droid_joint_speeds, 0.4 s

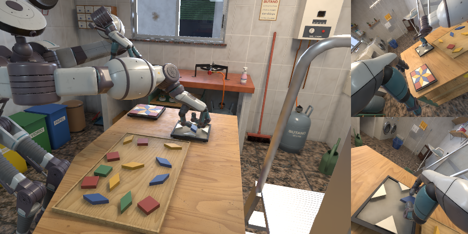R joints 134 20 -99 77 62 -66 67, 960 16 40, 5 0 -100, 100 -3 5, 12, tips 25 34 134, 26 78 136, 9 56 78. L joints 142 66 -68 136 86 -98 68, 551 220 244, 0 0 -100, -100 0 0, 119, tips 22 14 152, 30 -130 154, 6 -130 154. Torso joints 282. Camera 1055 -839 445, -19 90 -38, 97 22 4

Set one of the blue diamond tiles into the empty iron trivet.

[-0.01, -0.01, 0.00, -0.01, -0.03, 0.01, 0.02, 1.00, 0.000, 0.000, 0.000, 0.000, 0.000, 0.000, 0.000, 0.000, 0.000, 0.00, 0.00, 0.00, 0.00, 0.00, 0.00, 0.00, 0.00, 0.000, 0.000, 0.000, 0.000, 0.000, 0.000, 0.000, 0.000, 0.000, 0.000]
